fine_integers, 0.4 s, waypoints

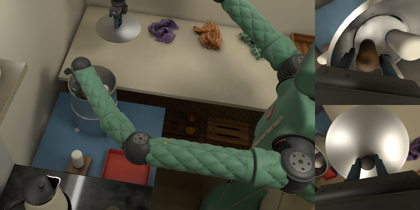R 940 -389 409, 0 0 -100, -4 -100 0, 35. L 983 -29 236, 0 0 -100, -43 -90 0, 66. Camera 478 941 1608, 10 -60 -80, -96 -26 8
93962,-38934,40911,-31409,634,-30,3470,98326,-2899,23621,30618,-6990,-11,6605

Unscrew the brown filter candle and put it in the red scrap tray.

93945,-38971,40958,-31403,643,-33,2511,98340,-2917,23616,30603,-6985,-68,3941
